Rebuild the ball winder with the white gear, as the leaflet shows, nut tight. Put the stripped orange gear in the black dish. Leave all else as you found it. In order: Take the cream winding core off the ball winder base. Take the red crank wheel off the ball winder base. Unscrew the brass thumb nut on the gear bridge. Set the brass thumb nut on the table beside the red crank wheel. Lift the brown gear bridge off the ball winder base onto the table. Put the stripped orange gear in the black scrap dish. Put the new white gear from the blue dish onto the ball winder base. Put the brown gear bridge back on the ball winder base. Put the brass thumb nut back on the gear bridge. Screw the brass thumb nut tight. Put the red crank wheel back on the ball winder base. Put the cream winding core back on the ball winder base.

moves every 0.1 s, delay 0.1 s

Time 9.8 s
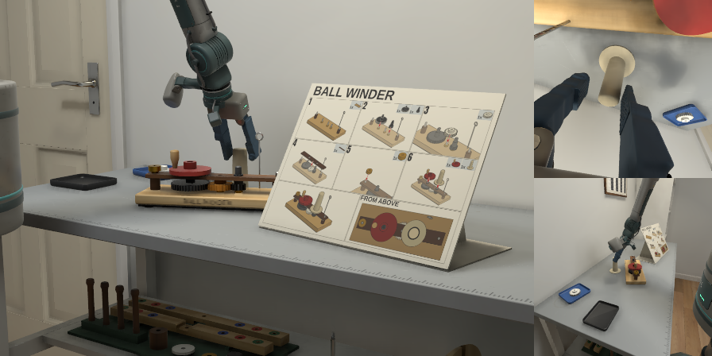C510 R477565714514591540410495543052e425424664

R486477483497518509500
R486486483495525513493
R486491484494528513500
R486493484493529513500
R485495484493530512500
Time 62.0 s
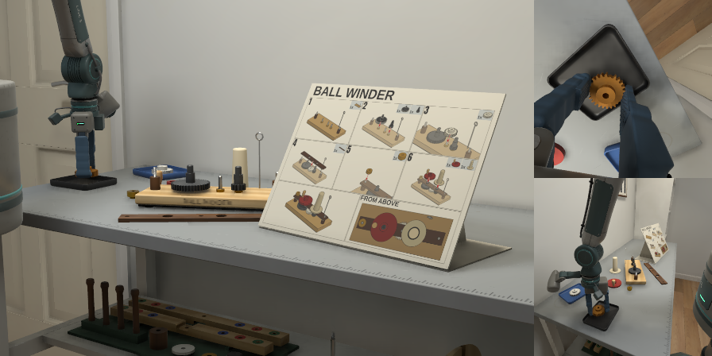C510 R388587754500600507496493600050e376436710

R500505499
R500504499
R500502499
hold
hold
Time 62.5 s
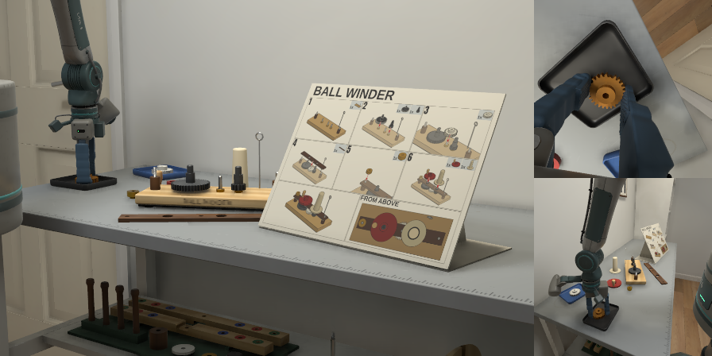C510 R388589754500600506496494600050e376438711

R500499499500500500500
hold
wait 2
R500499499501500500510
R500499499500500500508
R500499499500500500500
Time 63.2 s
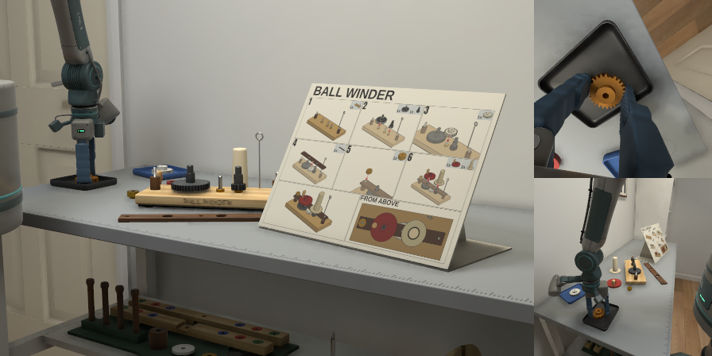C510 R388589754500600506496494600056e376438711

hold
R500494499
R500484500501500500500
R504472503501496500500
R513460507500485500500
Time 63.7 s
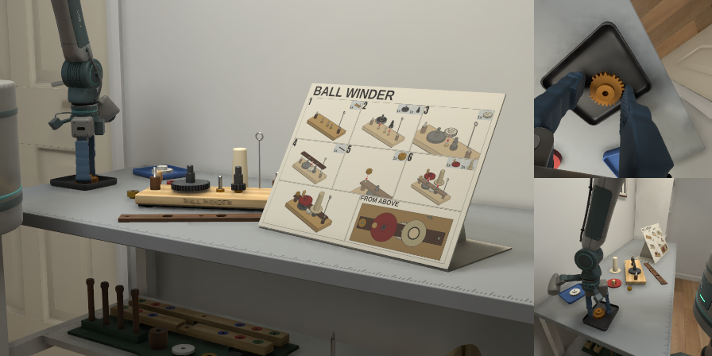C510 R388583755500600507494493600058e376433709

R523458512499473499500
R534467518498461499500
R541480522498453499500
R544490524499450499500
R544495524500451500500
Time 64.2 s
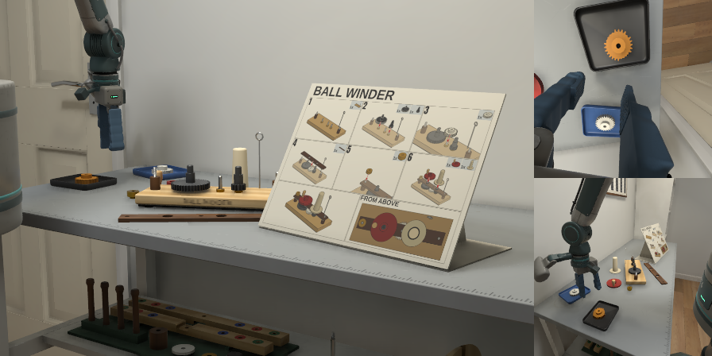C510 R404569764497600504436495576058e384432705

R544498524500454500500
R541499522500462500500
R531500516500475500500
R520500510501487500500
R510499504
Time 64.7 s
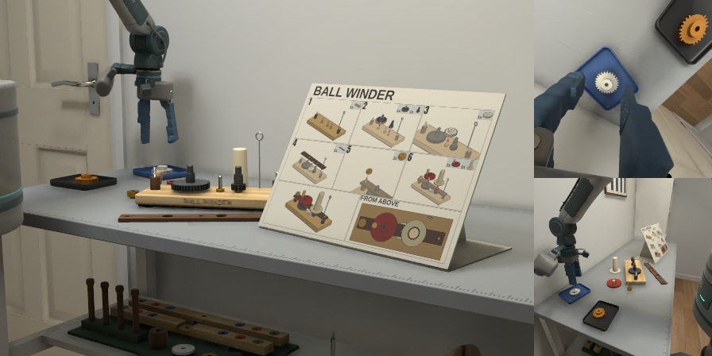C510 R424569776494600500402494519058e394447707

R504498501500499499500
hold
R499499500
hold
hold
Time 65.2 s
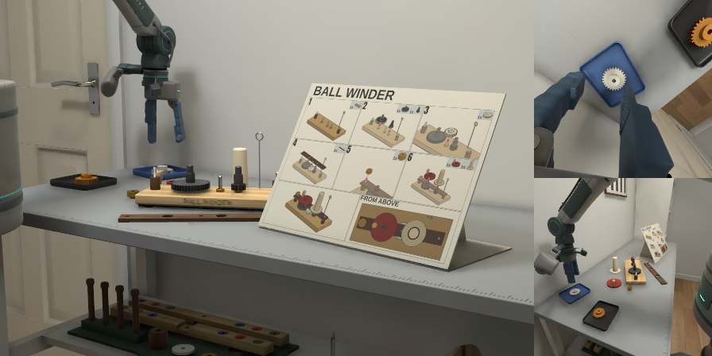C510 R426569777495600501402495517058e394448707

hold
hold
R499499499
hold
hold
R499498499
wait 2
R499502500501506500500
R499507503501513500500
R498513505500521500500
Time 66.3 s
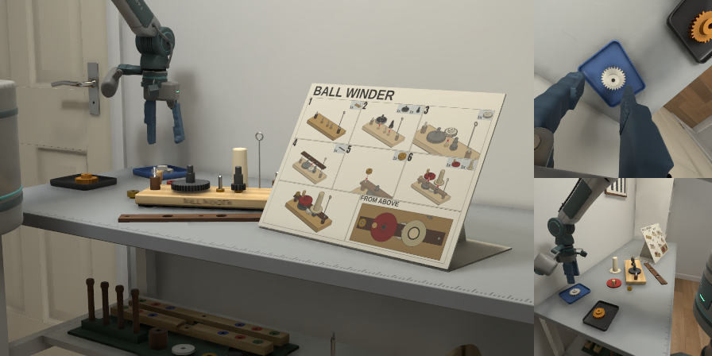C510 R426571778495600502404495526058e394449708

R498517508500526500500
R498522507500525500500
R498525505501520500500
R498524502501512500500
R499519500
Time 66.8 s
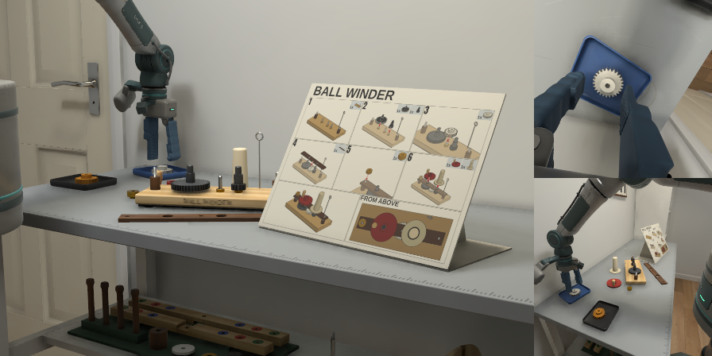C510 R425583781496600503421495561058e394460711

R500513499
R500509499
R500506499
R501504499
R501502498
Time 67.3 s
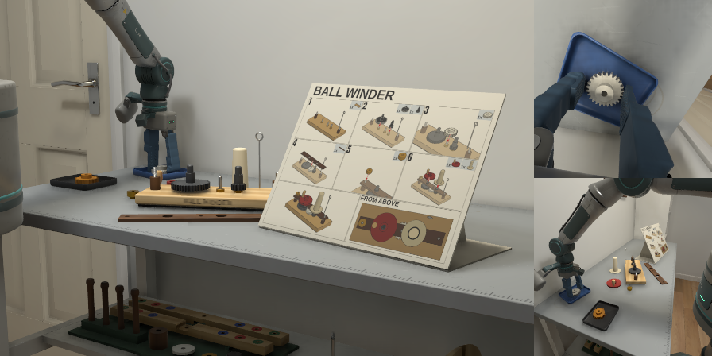C510 R425589781496600503421495561058e394465711

R501500497500500500482
hold
hold
hold
hold
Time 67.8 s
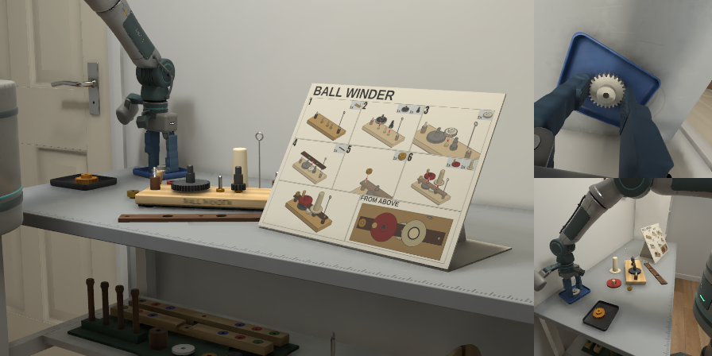C510 R426589781496600503421495561049e394465711

R499493499
R499487499
R500484499
R500484498
R500489498
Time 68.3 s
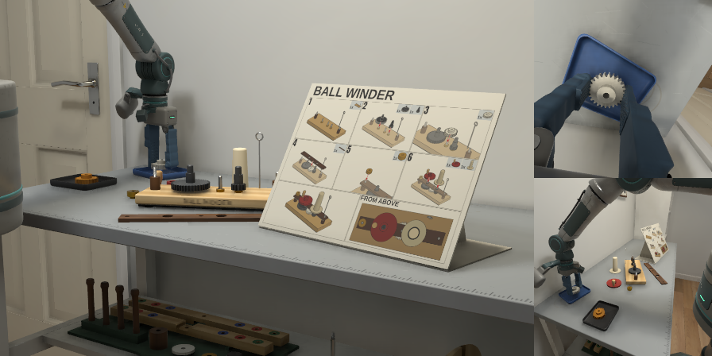C510 R426584781496600503421495561049e394461710

hold
hold
R508495491501502500500
R518491480503504498500
R530486468507509496500
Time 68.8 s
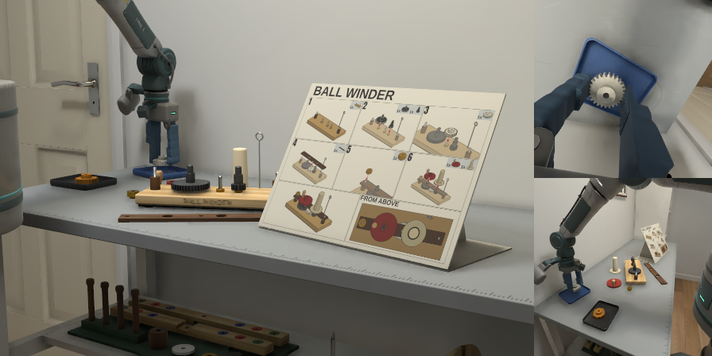C510 R429581777497600505423495563049e396456708

R536484460511513493500
R540483454513517491500
R539485452513520490500
R536486450511522493500
R533487448508523497500
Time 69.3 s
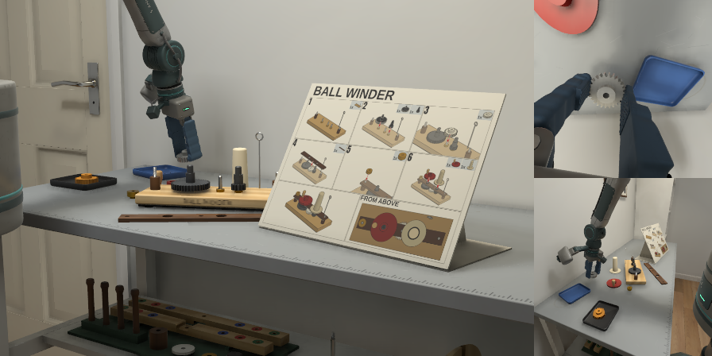C510 R450574753516595525446487583049e406434693

R532488446504524501500
R530489444502525503500
R528491442500525505500
R525492440498523508500
R522494438495521512500
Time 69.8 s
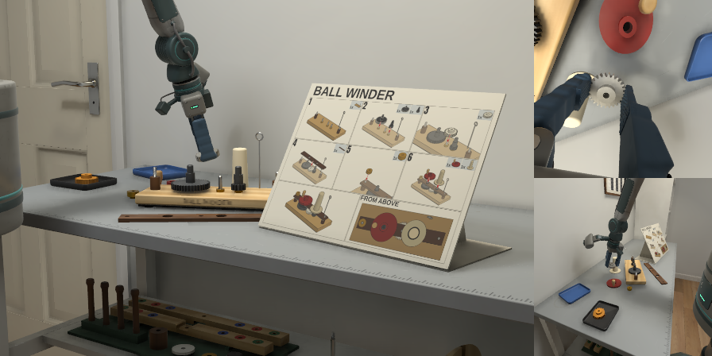C510 R467568720518596519493482598049e415425678

R519494438493520514500
R516495440493517514500
R513496444494514512500
R508498456495509508500
R505499470497504504500
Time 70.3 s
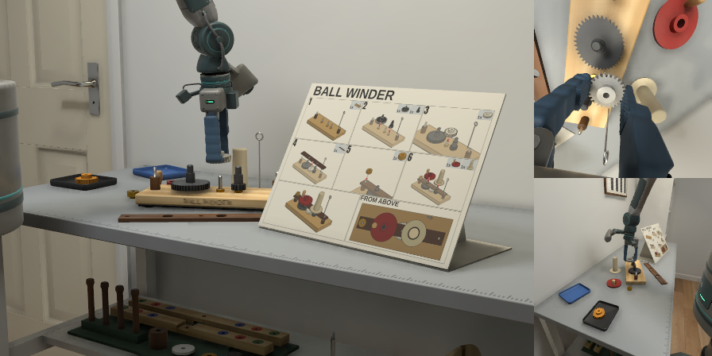C510 R474567694502600508520492598049e425424662

R502499484498502501500
R500499493
hold
hold
hold
hold
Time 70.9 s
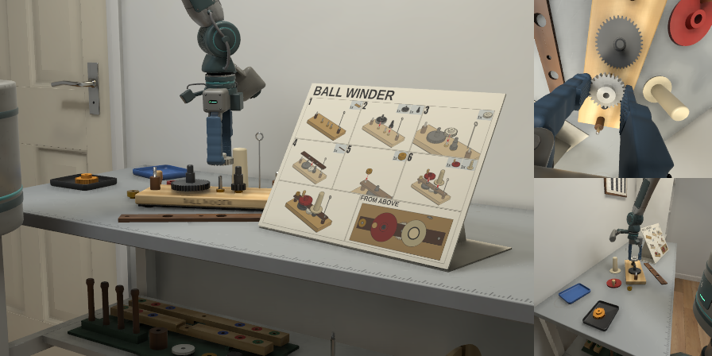C510 R475567689501600506522494597049e426424660

hold
R498498500
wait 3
R498499500
R498500501
R498502501499500500500
R499503501
R499504500
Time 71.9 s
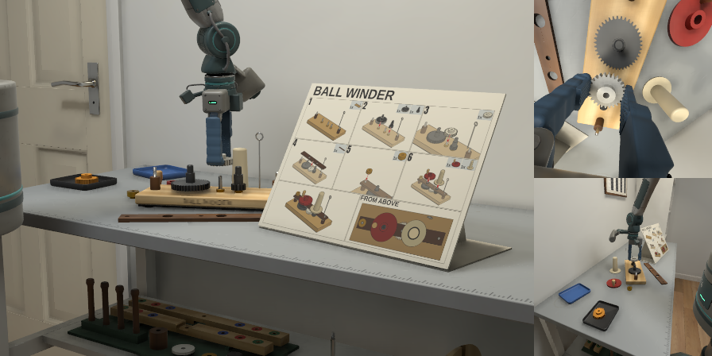C510 R475568690501600505522495597049e426425661

R499504499
R498504499
R498504500
R498504500
R499503500
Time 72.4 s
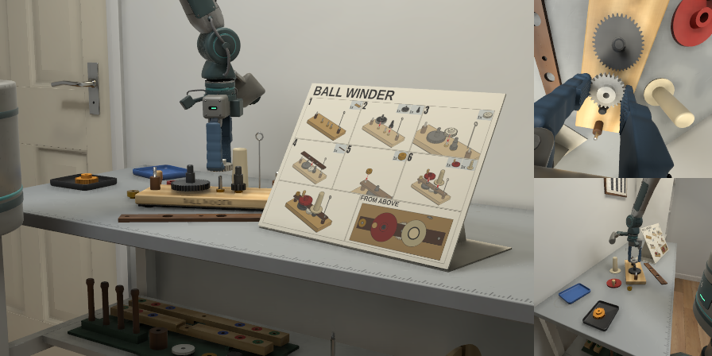C510 R475571690501600505522495597049e427427662

R499503500
R499503500
R499503500
R499503500
R498504499
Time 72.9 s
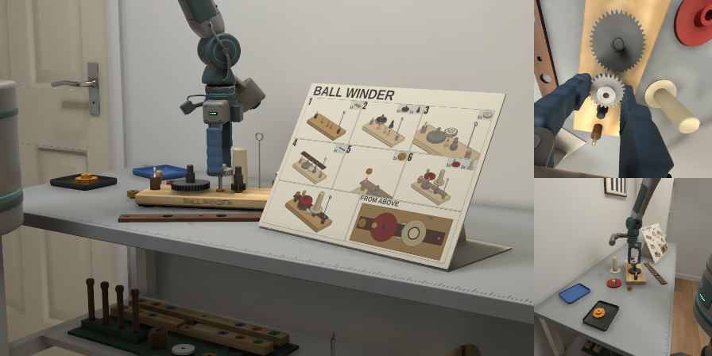C510 R475574690501600505522495597049e428429662

R498504499
R499504500
R499504500
R499503500
R499503500
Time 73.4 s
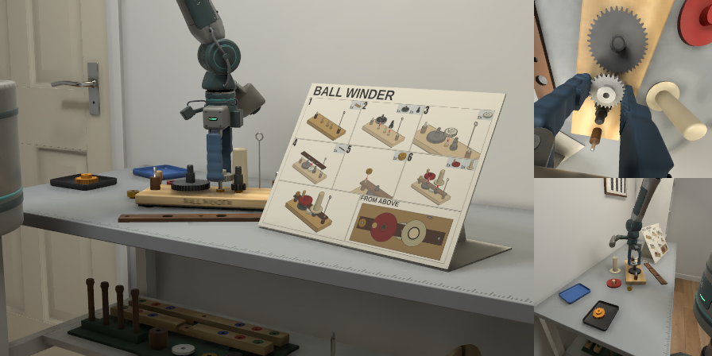C510 R475577690501600505522495597049e429431663

R499503500
R498504500
R498504500
R499504499
R499504499
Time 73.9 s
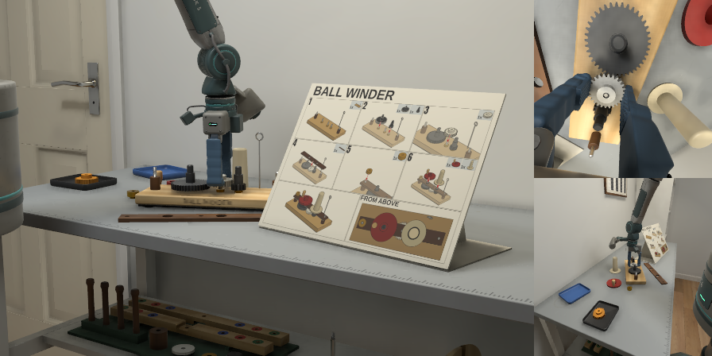C510 R475579690501600505522495597049e430433663

R499503500
R498503500
hold
R499498500
hold
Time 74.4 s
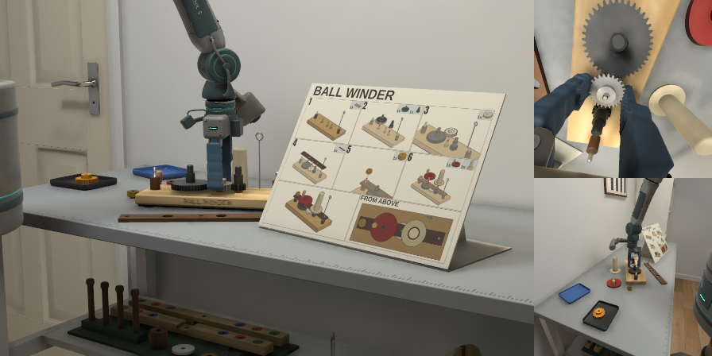C510 R475581690501600505522495597049e430434664

hold
hold
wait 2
R498499500500500500510
hold
hold
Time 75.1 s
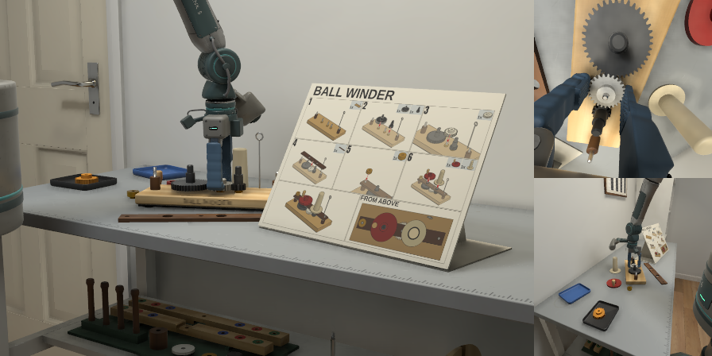C510 R474581690501600505522495597059e430434664

R499498499
hold
R499489500
R499477501
R496470493500499499497
R491472480501498500494
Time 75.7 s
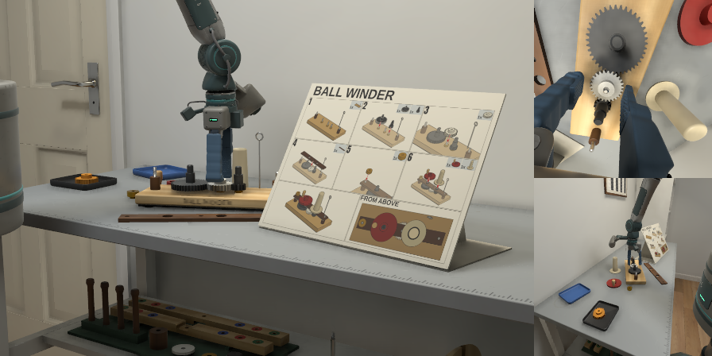C510 R474573689502600505521495598057e428428662

R487485463501495500500
R483502449501491501500
R481515445501489501500
R481519447501489501500
R484516457501492500500
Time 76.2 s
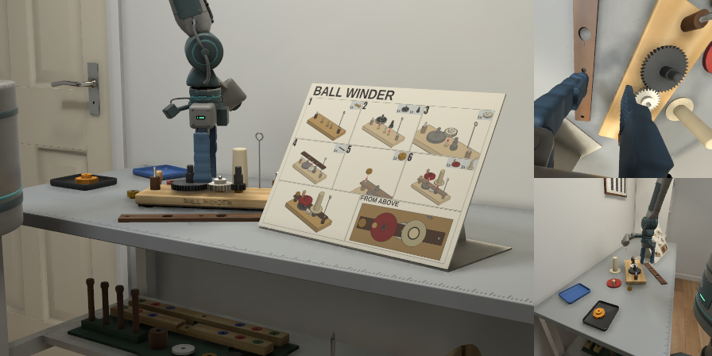C510 R466575664500600508506492600053e431423647

R488512470500495500500
R492507483
R496503492
R498500497
R498499499500500500500
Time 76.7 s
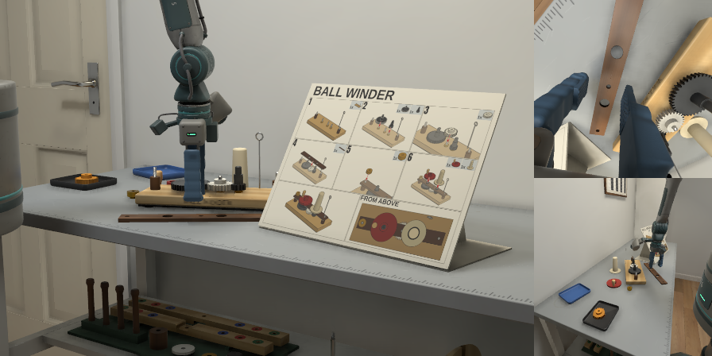C510 R463579655499600508501492600053e433424642

hold
hold
R499507499
R499516499
R499519499
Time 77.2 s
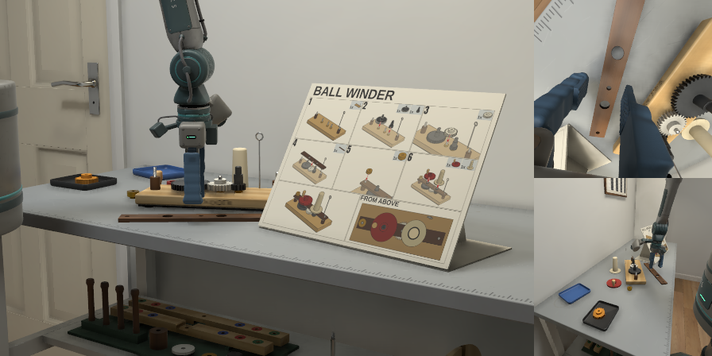C510 R463583655499600508502492600053e435427642

R499516500500500500500
R498511499
R498508499
R498506499
R499504498500500500496
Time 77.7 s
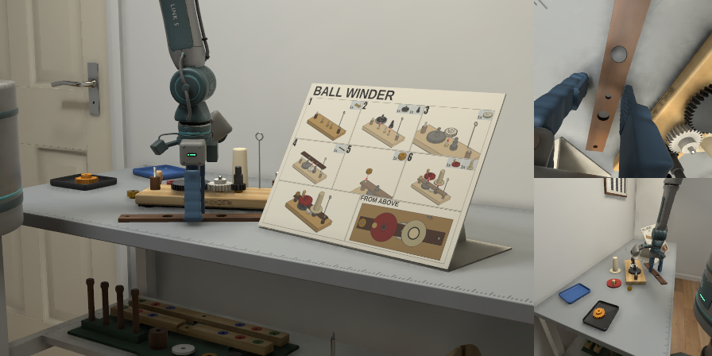C510 R463589655499600508502492600053e438433643

R499501498
R498500498
R498499499
hold
hold
R499499500500500500479
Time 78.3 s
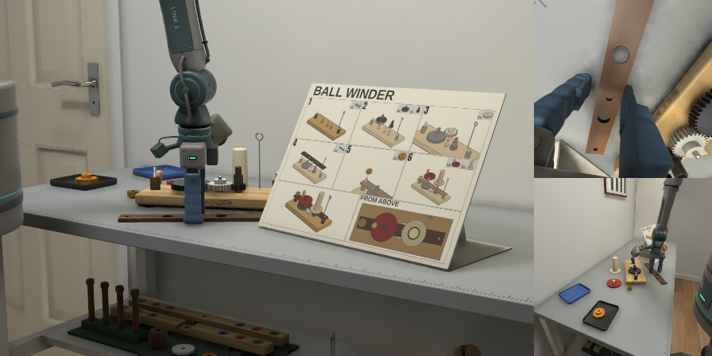C510 R463590654499600508501492600049e438434642

hold
hold
hold
R498498499
R498492499
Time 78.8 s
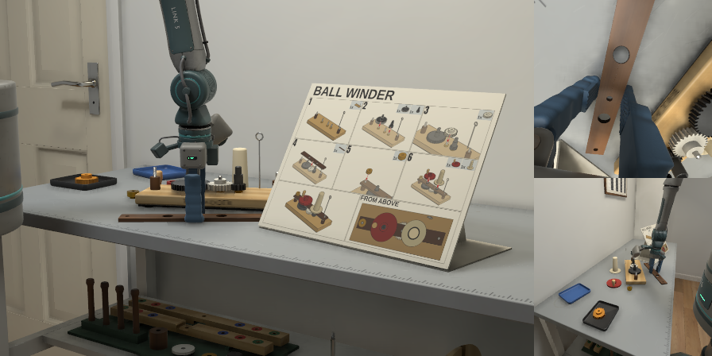C510 R463590654498600508501492600037e438434642

R499486500
R499484500
R498486500
R498491499
R498496499
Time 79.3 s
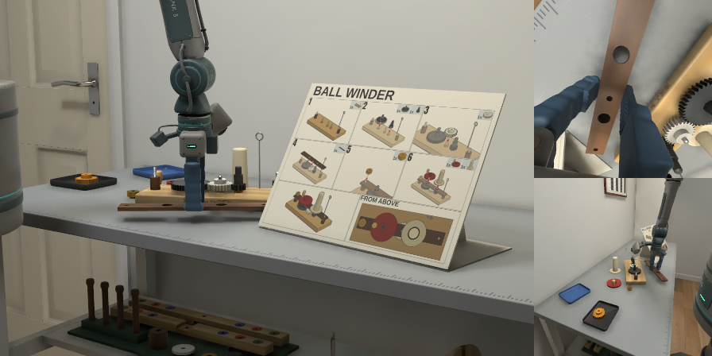C510 R463584654499600508501492600037e436428642

hold
hold
R500490506500501500500
R502480513500502500500
R505469523500504500500
R507464532500507499500
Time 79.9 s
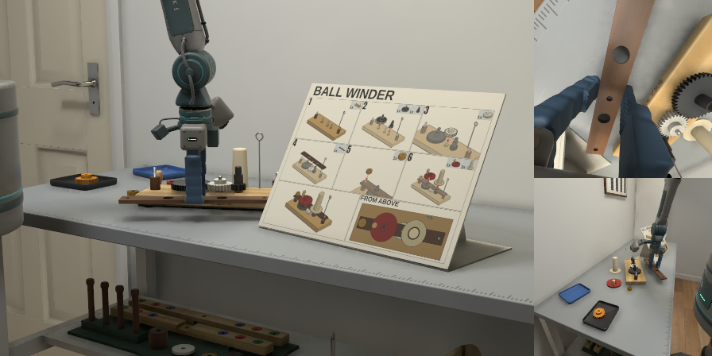C510 R464579658499600508504492600037e432423645

R509465540500508499500
R510471545501509500500
R512482546501508500500
R511493543501506500500
R507501533501504500500
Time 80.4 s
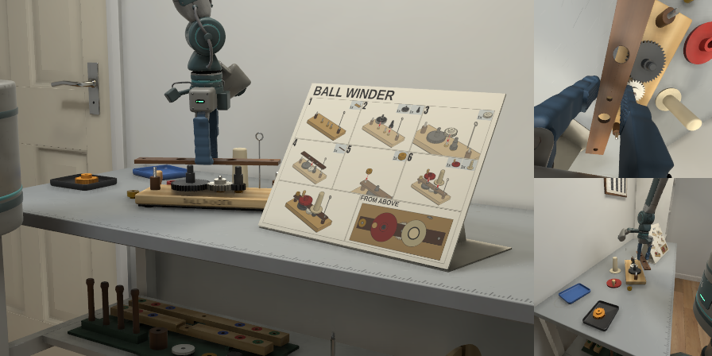C510 R470565683500600508519492598037e425419656

R503503520501502499500
R501502509501501499500
R500501503
hold
hold
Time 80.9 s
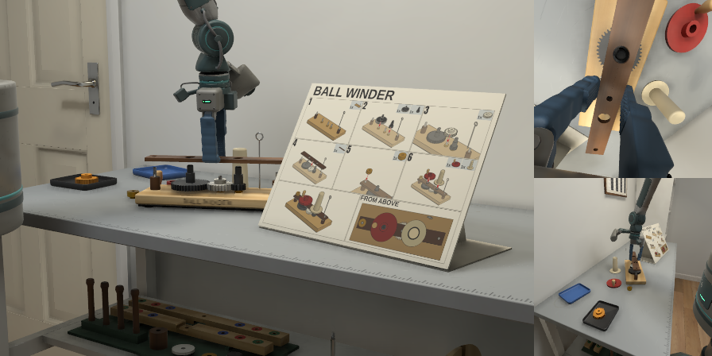C510 R472567689501600508522492597037e425422659

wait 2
R499499500
R499500500
R498502500
R498504500
R498504500
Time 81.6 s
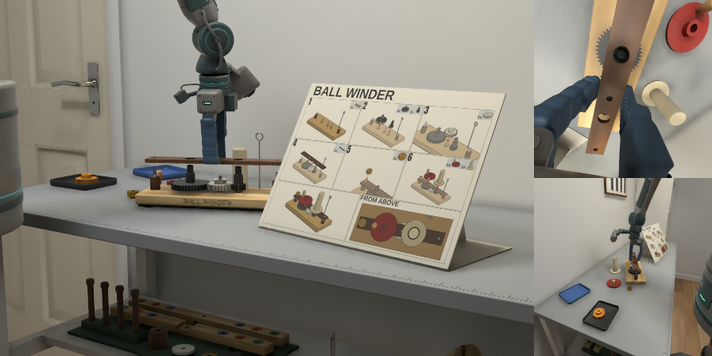C510 R472568689501600508521492597037e425423660

R499504499
R499503499
R499503499
R499503500
R498503500
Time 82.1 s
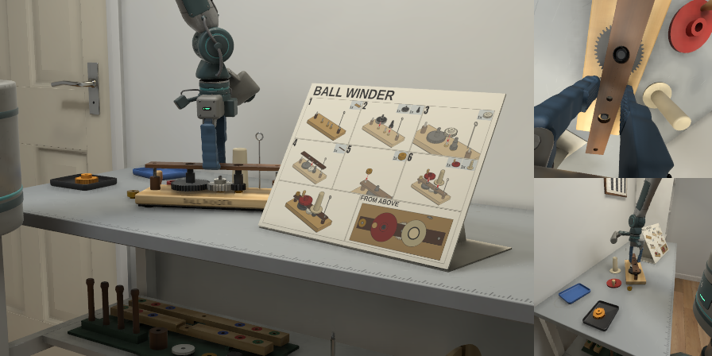C510 R472571689501600508521492597037e427425660

R498503500
R499503500
R499503500
R499503499
R499503499
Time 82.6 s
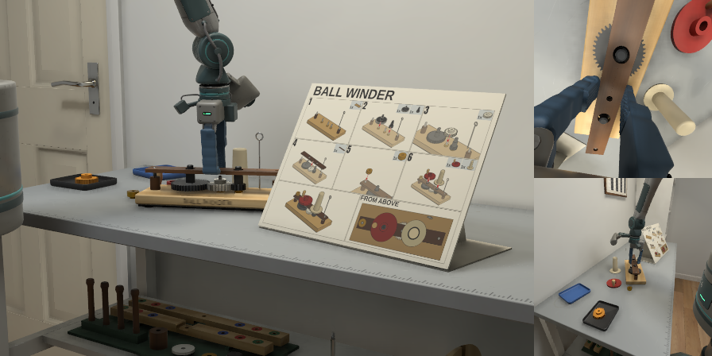C510 R472573689501600508521492597037e428427661

R499503500
R498503500
R498503500
R499502499
hold
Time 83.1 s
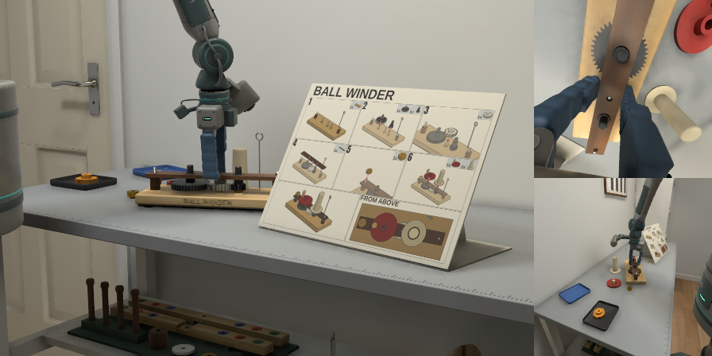C510 R472576689501600508521492597037e428428661

hold
hold
hold
R498500500500500500515
hold
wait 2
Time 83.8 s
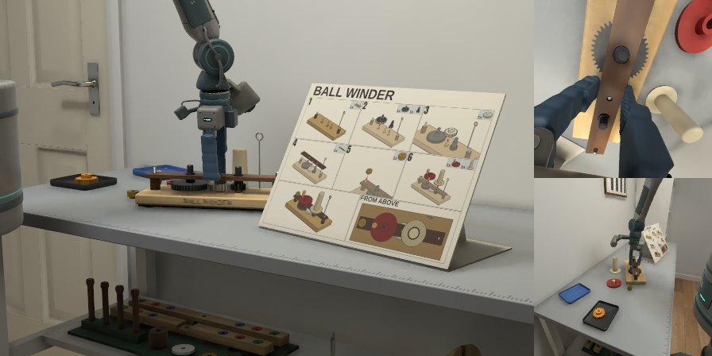C510 R472576689501600508522492597043e429429661

hold
hold
R499496499
R499487501
R497476501500500500497
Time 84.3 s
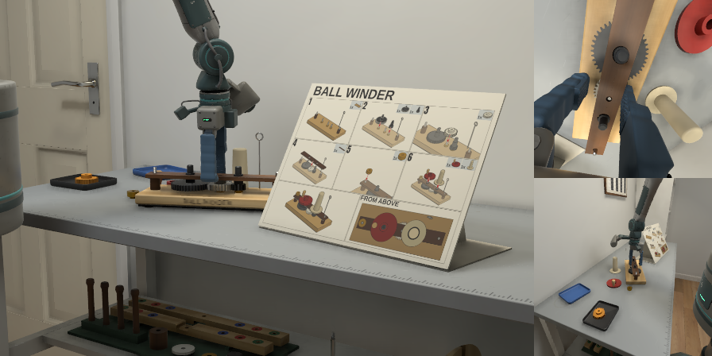C510 R472574689500600508522492597052e428427661

R487468497500499499500
R474467494499498500494
R458478499498497500500
R447492507498495500496
R442503515497494500500
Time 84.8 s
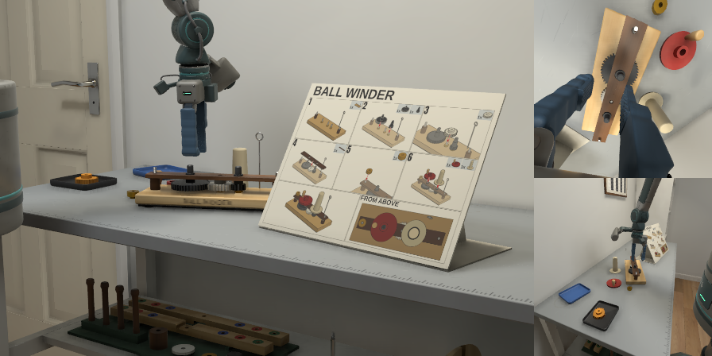C510 R455562689501600507517493598042e417413662

R444509519497494501500
R446515522497494501500
R450520524497494501500
R458524526498495501500
R467526526499496501497
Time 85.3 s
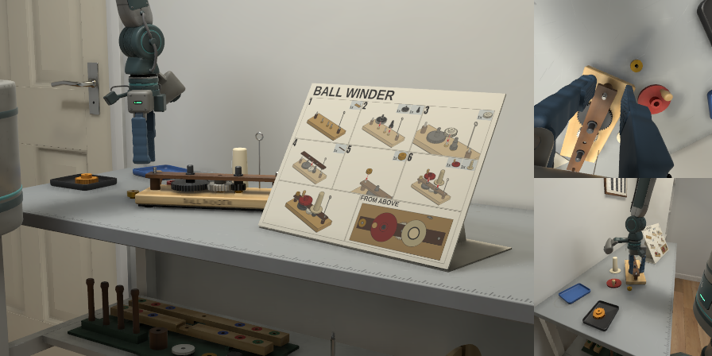C510 R429571701500600501506499600042e407416679

R480523521499497500500
R492517515
R498509507
R500503502
R500500500
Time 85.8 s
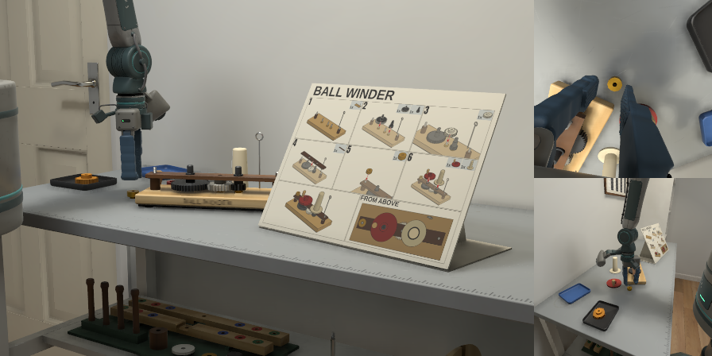C510 R424580708500600500504500600039e405424687

hold
hold
hold
R499506499
R498513499
R499516499
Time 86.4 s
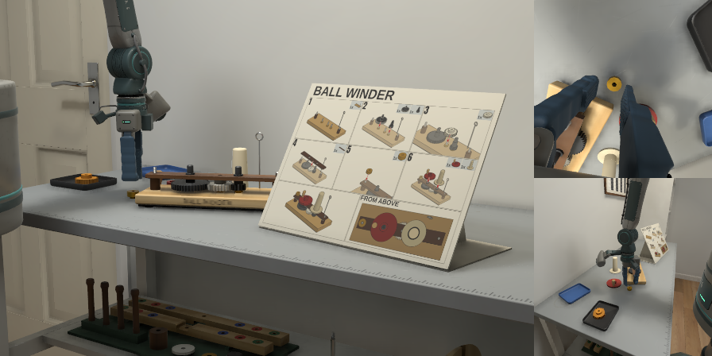C510 R424582708500600500504500600039e406427688

R499514500
R499510500
R499508499
R499506498
R499504498
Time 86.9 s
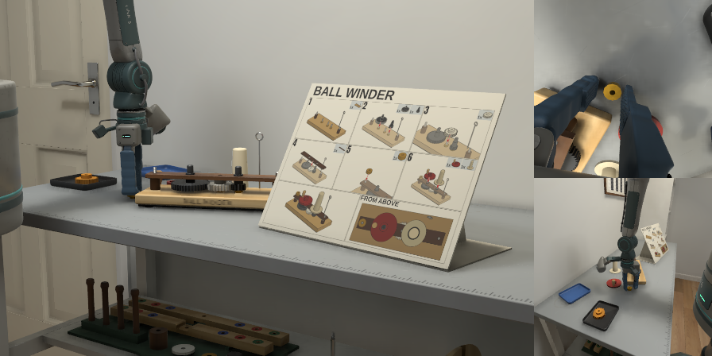C510 R423589708500600500504500600039e408432690

R499502498
hold
hold
R500498500500500501497
R500498499500500501497
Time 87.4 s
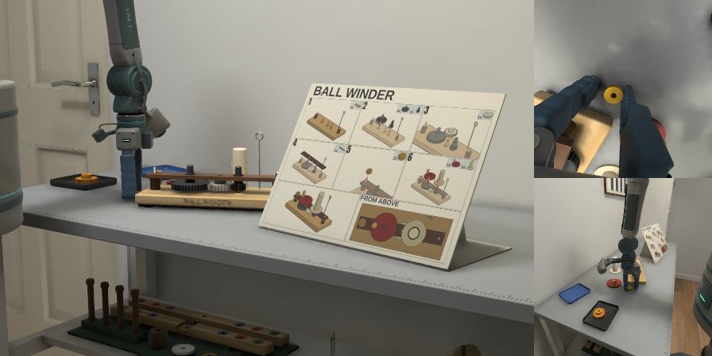C510 R423590708500600500504500600037e409433690

hold
R499499499
hold
R499499499500500499479
hold
